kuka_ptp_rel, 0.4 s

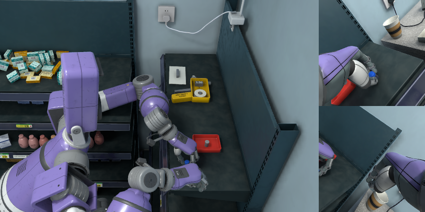R joints 152 79 -82 131 -105 68 -133, 488 -236 133, 43 8 -90, 88 17 43, 0, tips 12 43 122, 22 50 125, 4 51 126, -12 51 121. L joints 126 21 -74 113 59 -84 62, 503 -72 21, 13 -6 -99, -88 46 -14, 8, tips 16 -35 124, 24 -58 125, 6 -58 125, -10 -40 61. Torso joints 330. Base. Camera 269 -772 999, 12 72 -68, 99 -15 2

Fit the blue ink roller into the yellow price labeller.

R: GRIP(0.4)
L: PTP_REL {A1 0.76, A2 -0.23, A3 0.69, A4 -0.55, A5 0.98, A6 -0.49, A7 -0.44}
L: GRIP(0.0)
L: SET_thumb({thumb_x 0.1, thumb_y -1.2, thumb_z 0.0})
L: SET_index({index_x -1.0, index_y 1.3, index_z -0.2})
L: SET_middle({middle_x -0.6, middle_y 1.3, middle_z -0.2})
L: SET_ring({ring_x 0.0, ring_y -1.6, ring_z -4.3})
